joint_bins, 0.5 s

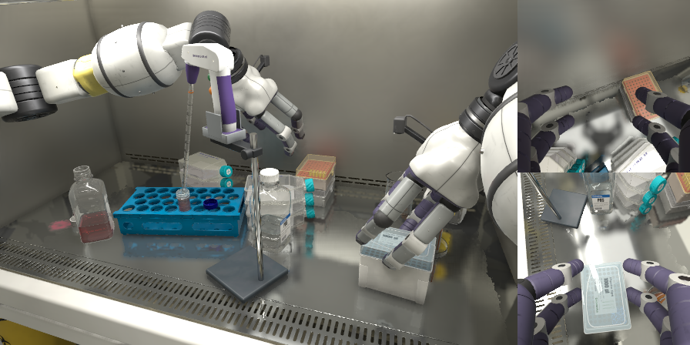R joints 68 4 -41 54 71 -102 19, 844 0 111, -17 46 -87, 94 34 0, 69, tips 30 -47 234, 29 47 235, -29 52 235, -29 -52 235. L joints 72 46 -64 96 49 -84 146, 921 433 175, 57 12 -81, 20 -98 0, 112, tips 29 69 235, 29 -68 234, -29 -69 234, -29 69 234. Torso joints 626. Camera 322 -328 501, 53 74 -41, 80 -60 -5

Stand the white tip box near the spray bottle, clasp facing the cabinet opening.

128 128 128 128 128 128 128 114 128 119 128 128 138 128 128 135 130 128 121 130 128 128 128 128 128 128 128 142 128 128 128 128 128 128 128 128 128 128 128 128 128
